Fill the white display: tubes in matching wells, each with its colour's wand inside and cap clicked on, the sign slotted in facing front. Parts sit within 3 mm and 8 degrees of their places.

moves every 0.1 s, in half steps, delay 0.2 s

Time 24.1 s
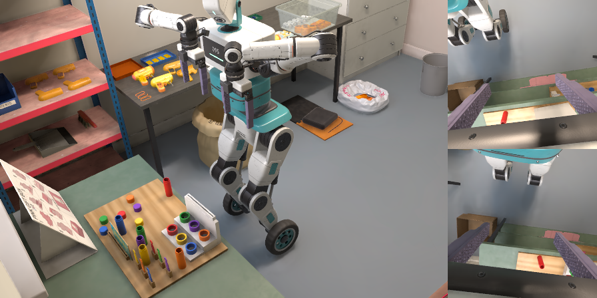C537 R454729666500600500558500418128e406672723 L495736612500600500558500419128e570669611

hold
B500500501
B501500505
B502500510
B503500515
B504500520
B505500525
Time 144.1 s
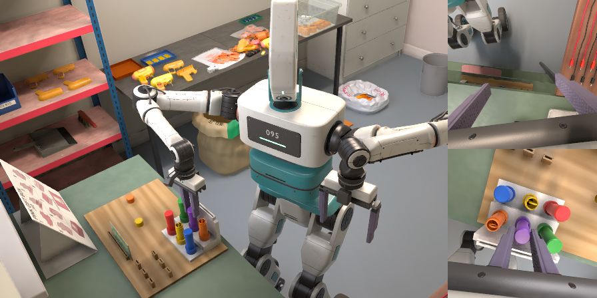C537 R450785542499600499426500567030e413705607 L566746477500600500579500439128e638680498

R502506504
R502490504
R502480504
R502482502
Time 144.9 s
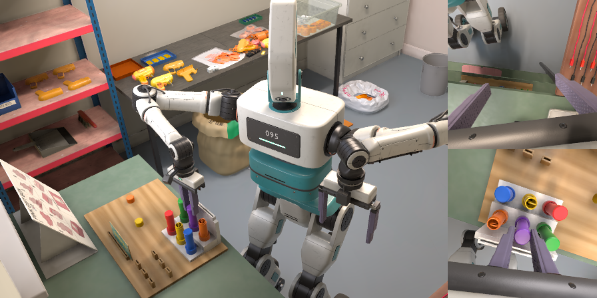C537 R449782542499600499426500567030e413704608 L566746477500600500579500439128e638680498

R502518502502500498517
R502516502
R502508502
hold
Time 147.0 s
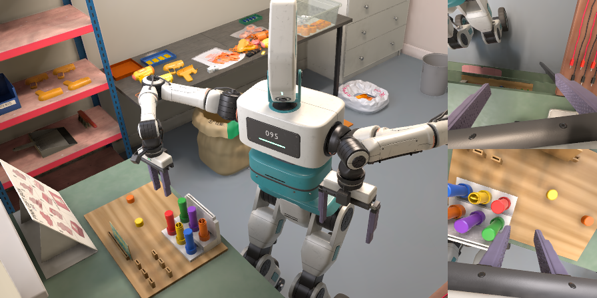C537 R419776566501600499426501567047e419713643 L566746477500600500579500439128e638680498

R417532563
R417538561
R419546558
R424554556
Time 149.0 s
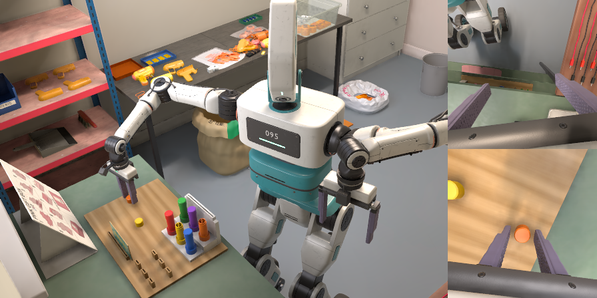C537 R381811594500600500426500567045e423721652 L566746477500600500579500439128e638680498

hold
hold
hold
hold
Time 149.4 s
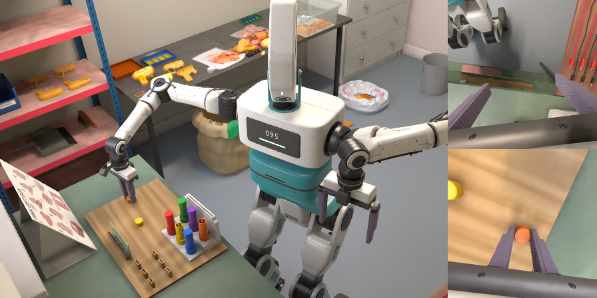C537 R381811594500600500426500567030e423721652 L566746477500600500579500439128e638680498

hold
hold
R502476498
R509450493
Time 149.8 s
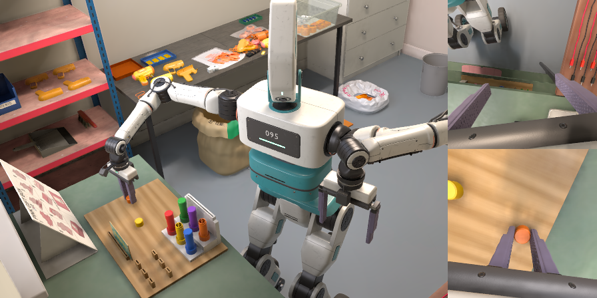C537 R381811594500600500426500567030e423721652 L566746477500600500579500439128e638680498

R524426480
R542418466
R557422454
R568434445
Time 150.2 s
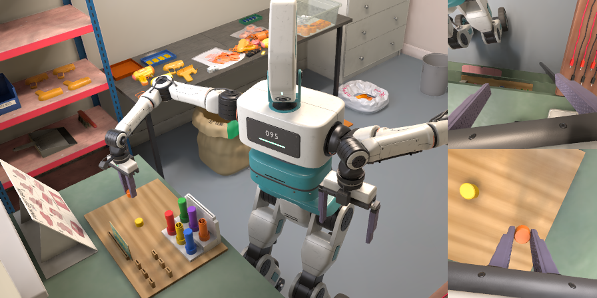C537 R386797589499600500426500567030e424720654 L566746477500600500579500439128e638680498

R573446439
R577454436
R581460434
R581466434e477480449
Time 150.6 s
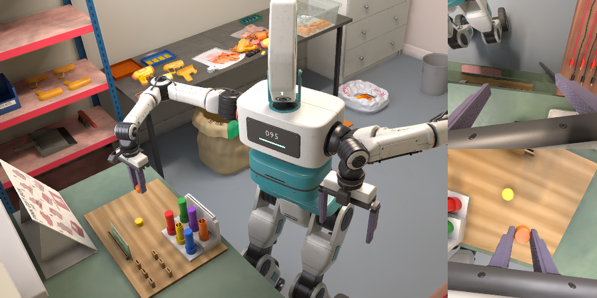C537 R402784577499600500426499567030e421718649 L566746477500600500579500439128e638680498

R582470432e476472441
R584472433
R584474433
R584474431
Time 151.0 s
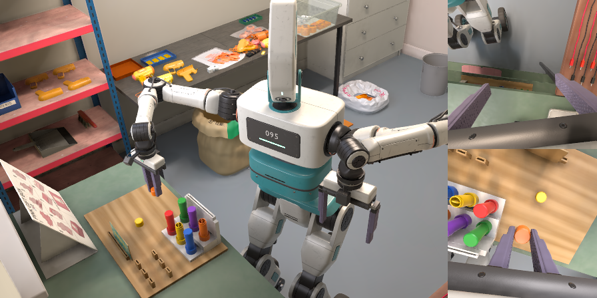C537 R420777562499600500426499567030e416713637 L566746477500600500579500439128e638680498

R584476431
R584480431e494464407
R584486431
R584492433
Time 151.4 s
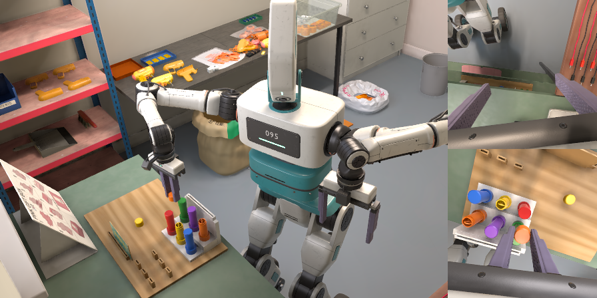C537 R439772547500600500426499567030e413706617 L566746477500600500579500439128e638680498

R579508436
R570524443
R546534461
R522536480
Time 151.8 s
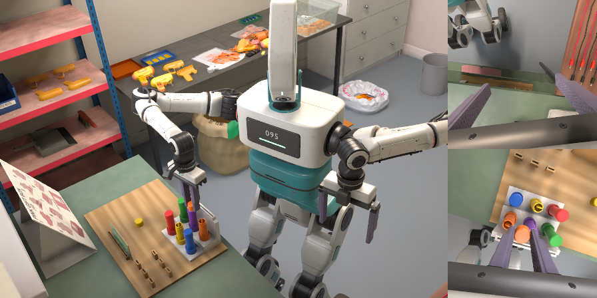C537 R456773533500600501426499567030e415703596 L566746477500600500579500439128e638680498

R507524495
hold
hold
hold
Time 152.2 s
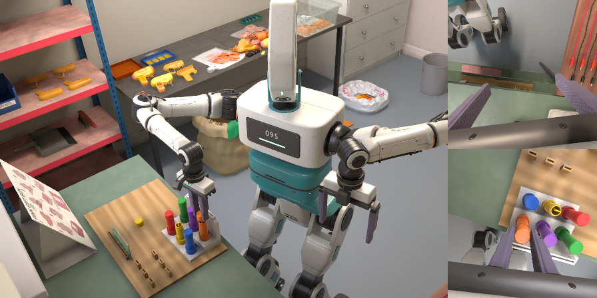C537 R459778531500600500426500567030e416705592 L566746477500600500579500439128e638680498

R500510500
R500520500
R500524500
R500522500
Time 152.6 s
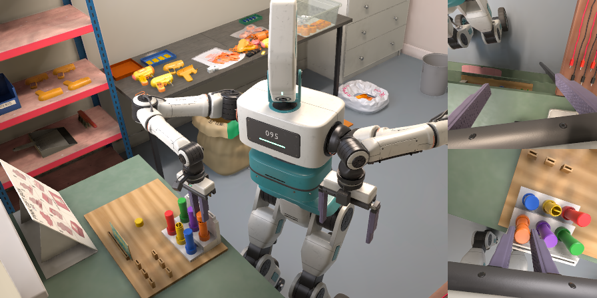C537 R459780531500600500426500567030e416706592 L566746477500600500579500439128e638680498

R500524500
R500528500
R500534500
R500544502e501512494
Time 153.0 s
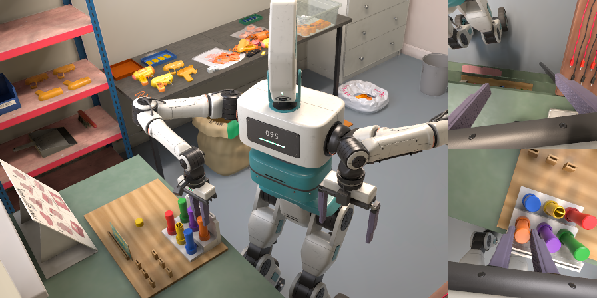C537 R459784531500600500426500567030e416708591 L566746477500600500579500439128e638680498

R500546502
R500540502
R502520504
R502502504
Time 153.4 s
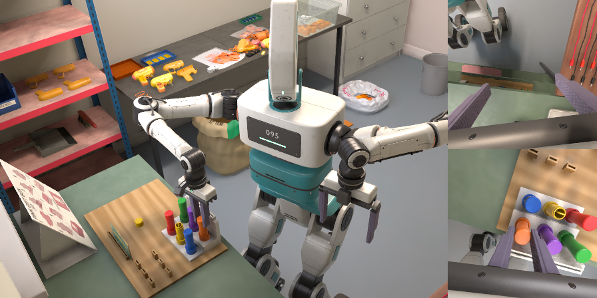C537 R459785530499600499426499567030e416707591 L566747477500600500579500439128e638680498

R502488502502500498500
R502476502
R502478502
hold
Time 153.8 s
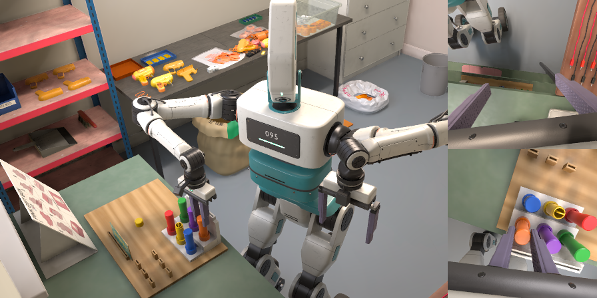C537 R459783530499600500426500567030e416706591 L566746477500600500579500439128e638681498

hold
hold
R500512500
R500524500500500498517
R502520502
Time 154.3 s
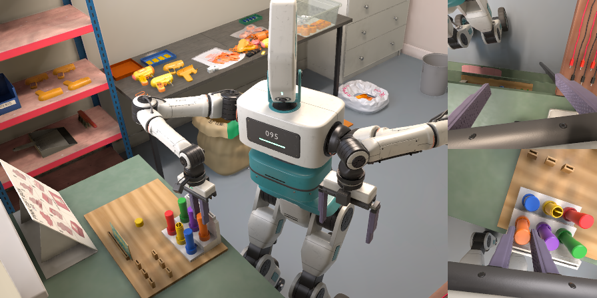C537 R459782531499600499426500567030e416706592 L566746477500600500579500439128e638680498

R502508502
R502502500502500500500
hold
hold
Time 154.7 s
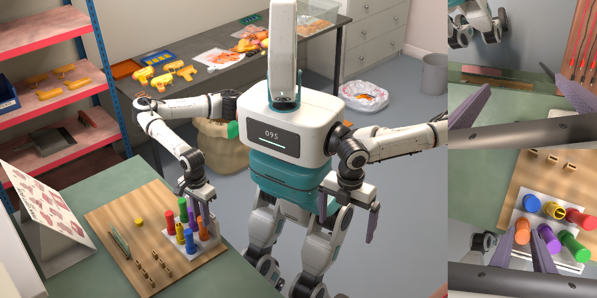C537 R459785531500600499426500567044e416708591 L566746477500600500579500439128e638680498

hold
hold
hold
R498476500
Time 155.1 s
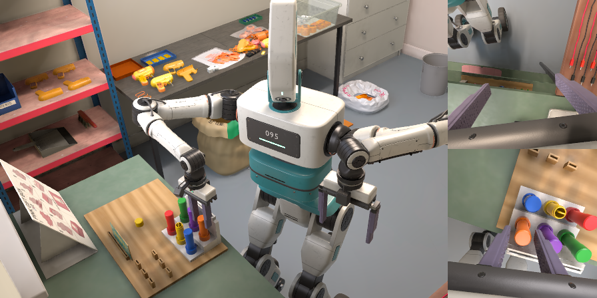C537 R459785531500600500426500567047e416708591 L566746477500600500579500439128e638680498

R494452503
R472444513500496500500
R447450524500492500500
R424468536500490500500
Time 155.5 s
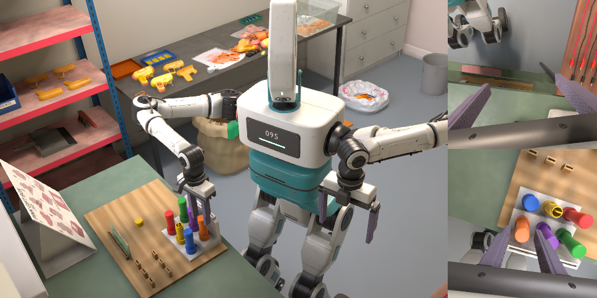C537 R458778531499600500426500567047e415704595 L566746477500600500579500439128e638680498

R409488542500486500500
R401506546500484500500e493514582
R400516548502484500500
R401522546502486502500
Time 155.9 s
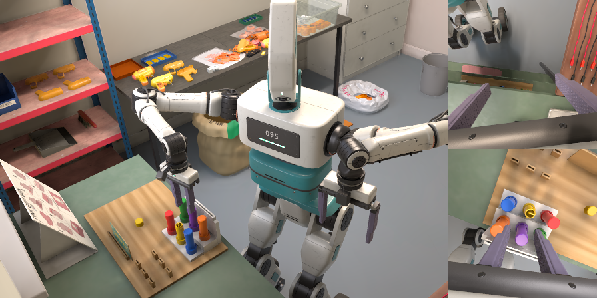C537 R440773539500600499420500560047e413706612 L566746477500600500579500439128e638680498

R403526544500486502500
R405534544500484500500
R407540544500484500500
R413552541500484502500
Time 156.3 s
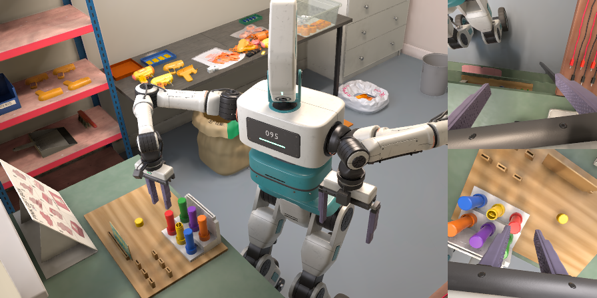C537 R419778549500600499414500551047e413712626 L566746477500600500579500439128e638680498

R420562536500484502500
R435574529502488502500
R451580521500492502500e502512504
R473570511e498512498
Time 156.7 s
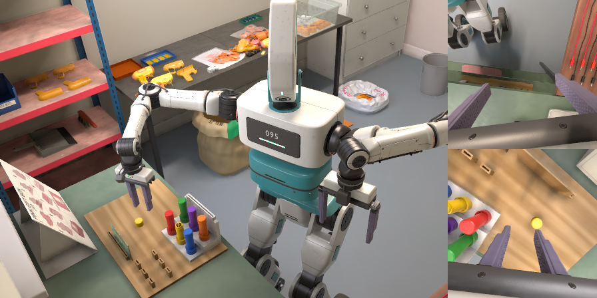C537 R400790558500600500409501540047e414717632 L566746477500600500579500439128e638680498

R490548503e499510494
R498526500
hold
hold
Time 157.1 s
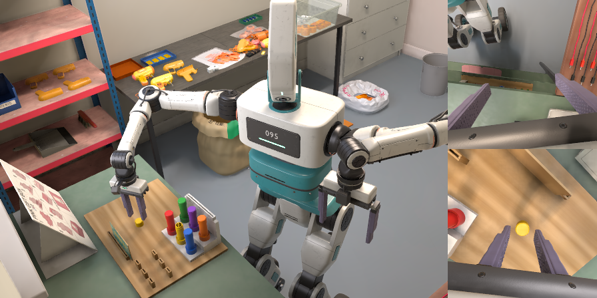C537 R395804560500600500408500538047e414719631 L566746477500600500579500439128e638680498

hold
R500514500
R502528500
R502532502502500500500
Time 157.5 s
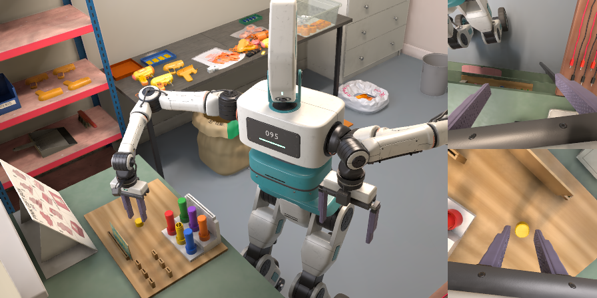C537 R395805560500600499408500538047e414719631 L566746477500600500579500439128e638680498

R500526500502500500475
R500518500
R500508500
R500502500
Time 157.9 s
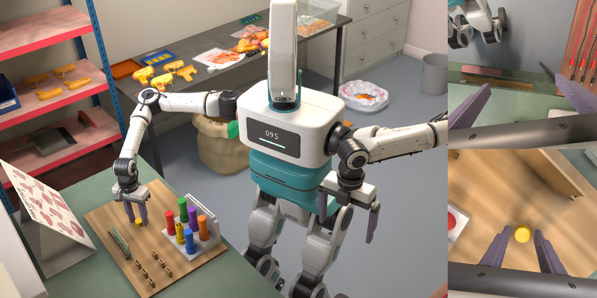C537 R395811560500600500408500538047e414720629 L566746477500600500579500439128e638680498

hold
hold
hold
hold
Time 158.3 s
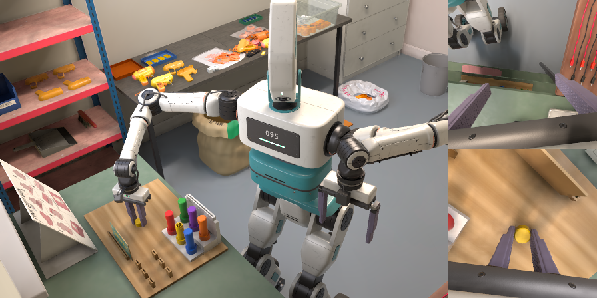C537 R395811560500600500408500538030e414721629 L566746477500600500579500439128e638680498

hold
R500474498500498500500
R504446496500496500500
R513420491500490500500
R524404486500482500500
R543406474500478500500
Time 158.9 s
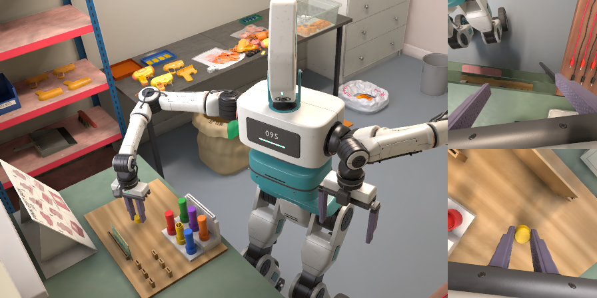C537 R397800559499600500406499534030e414718631 L566746477500600500579500439128e638680498

R560418462500476498500
R576438452502476498500e493474457
R586458447502476498500e493470451
R593474444500476500500e494476441
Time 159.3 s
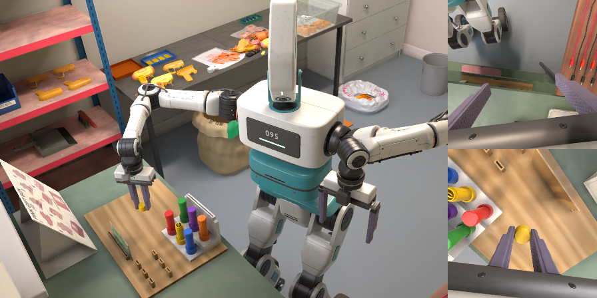C537 R409782551500600500402500518030e413713627 L566746477500600500579500439128e638680498

R593486442500478500500
R591498441500480498500
R584510447498482498500
R560522462498488498500
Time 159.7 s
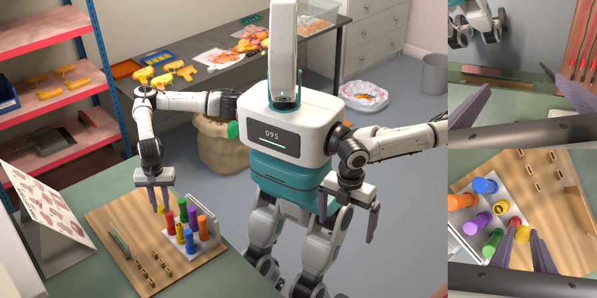C537 R429779539499600500400499501030e413709612 L566746477500600500579500439128e638680498

R534528480
R513520491
hold
R500500500
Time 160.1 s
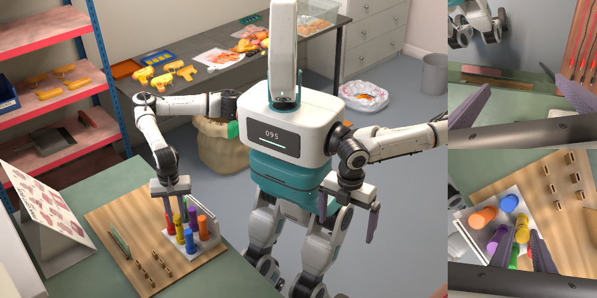C537 R438783533500600500400500495030e413710604 L566746477500600500579500439128e638680498

hold
R500502500
R500512502
R500520502
R500524502
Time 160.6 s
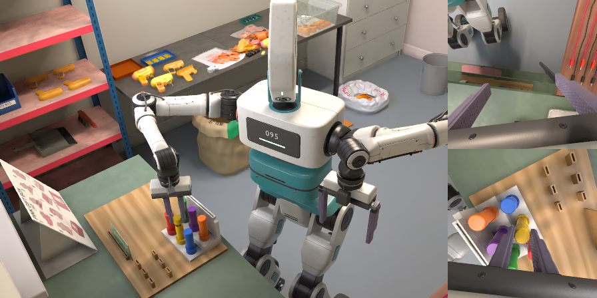C537 R438785533500600500400500495030e413711604 L566746477500600500579500439128e638680498

R500522500
R500526500
R500528500
R500534502
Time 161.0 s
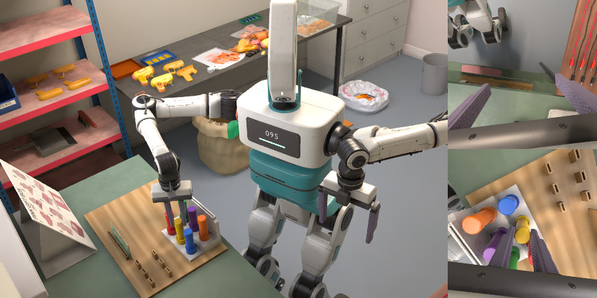C537 R438789534500600500400500495030e413713604 L566746477500600500579500439128e638680498

R500544502e501512492
R500546504
R499542506
R499524508504500498500
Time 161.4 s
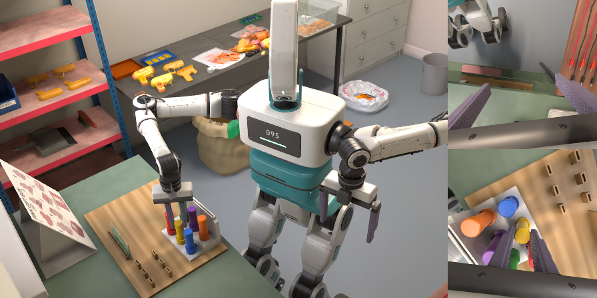C537 R438790533499600498400499495030e413713604 L566746477500600500579500439128e638680498

R499506508
R499492506
R499482506504500500500
R500482504
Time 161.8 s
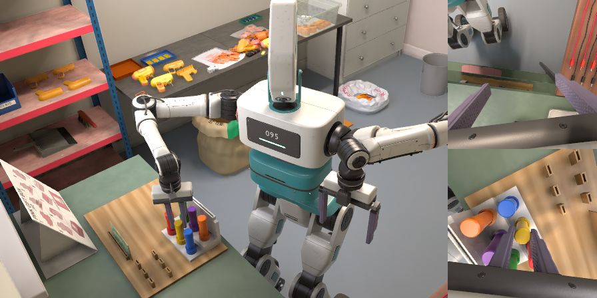C537 R438790533500600499400500495030e413713604 L566747477500600500579500439128e638681498

hold
R500498504
hold
R500500504
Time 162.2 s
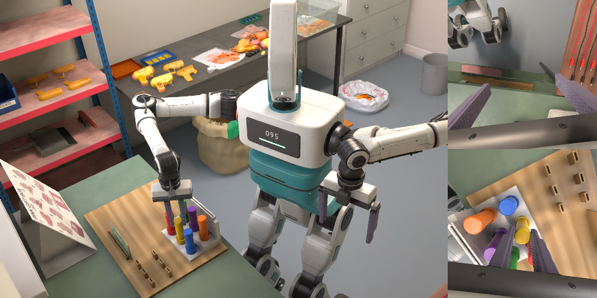C537 R438787533500600499400500495030e413712604 L566746477500600500579500439128e638680498

R500510502
R500518504502500500517
R500516504
hold
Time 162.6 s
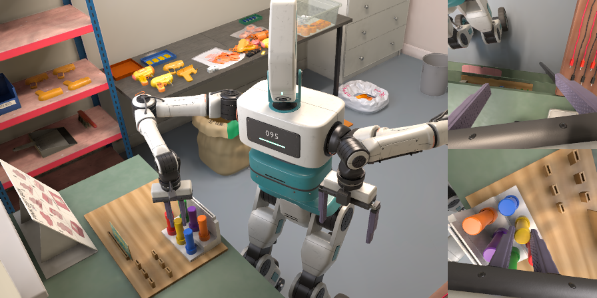C537 R438789533500600499400500495030e413712604 L566746477500600500579500439128e638680498

R500502500502500500500
hold
hold
hold
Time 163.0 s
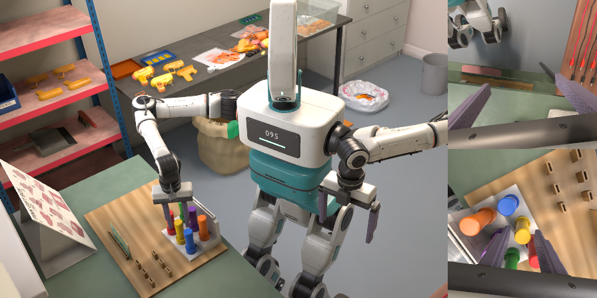C537 R438790534500600500400500495047e413713604 L566746477500600500579500439128e638680498

R500478500
R494458499500498500471
R474452499500492500500
R450458499500486500500
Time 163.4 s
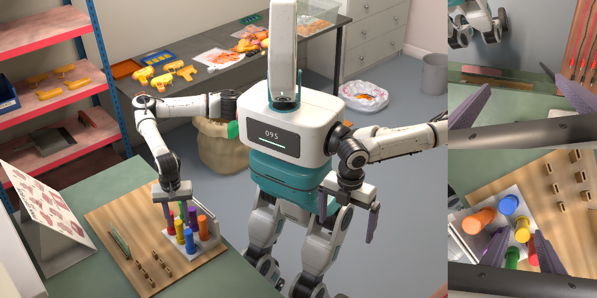C537 R438786534500600500400500495047e413711604 L566746477500600500579500439128e638680498

R426476496500478500500
R406494496500470500500e500496514
R398510497500466500500e499504508
R398516497500464500500
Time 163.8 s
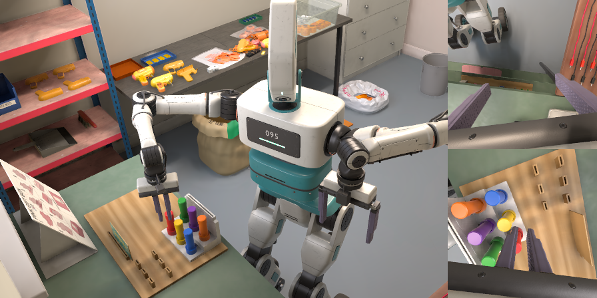C537 R422780533500600500402500479018e413710608 L566746477500600500579500439128e638681498

R400522497500464502500
R400524495500466502500
R404524494500468502500
R414526497500472502500
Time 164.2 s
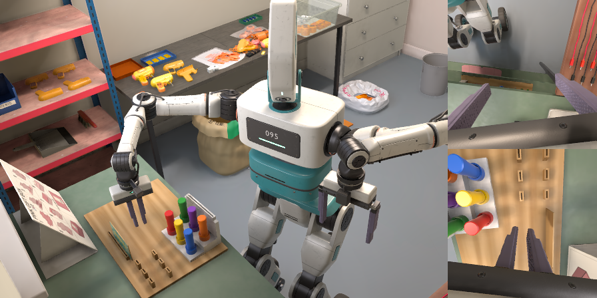C537 R400784532501600500411501454018e412713606 L566746477500600500579500439128e638680498

R434522497500480502500
R456518497
R478510498
hold
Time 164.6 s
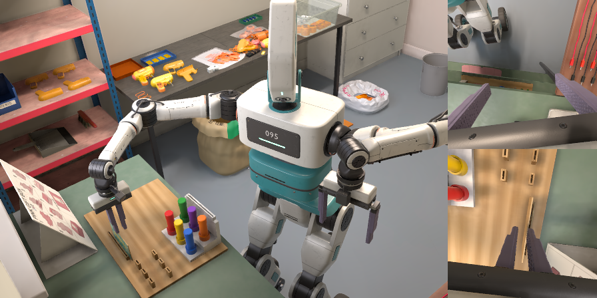C537 R385789532501600500419501442018e413716601 L566746477500600500579500439128e638680498

hold
hold
R500510498
R498520498
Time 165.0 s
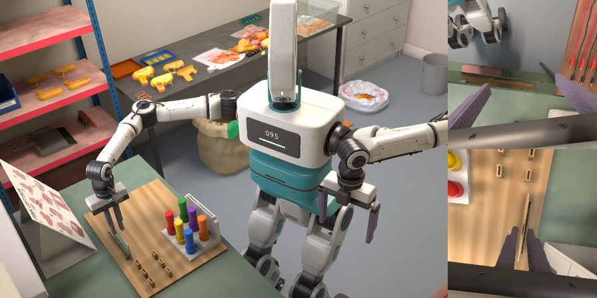C537 R385789532500600500419500442018e413716601 L566746477500600500579500439128e638680498

R500526498
R500526500
R500520500
R500514500498500502482
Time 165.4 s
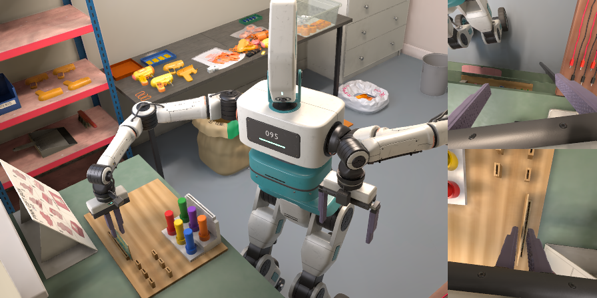C537 R384794531500600500419500442018e413718600 L566746477500600500579500439128e638680498

R500508500
R500506500500500500500
hold
hold
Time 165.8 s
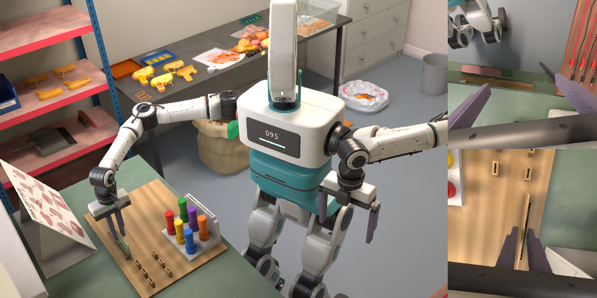C537 R384797531499600499419499442008e413719601 L566746477500600500579500439128e638680498

hold
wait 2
R502476500
R508448503
R525424507
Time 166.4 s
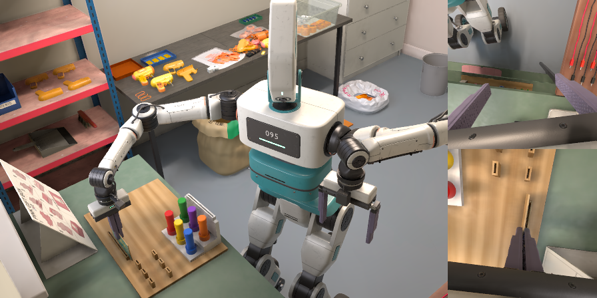C537 R385796531500600500419500442002e413718601 L566746477500600500579500439128e638680498

R545414511e499462526
R565418515500498498500e501462532
R580430519e502468536
R590442522502498498500
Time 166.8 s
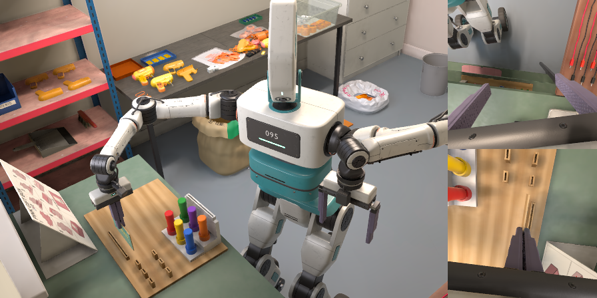C537 R391780533499600499419498442002e412711607 L566746477500600500579500439128e638680498

R596450522502498498500
R598458523500498498500
R602464525500498498500
R604470525
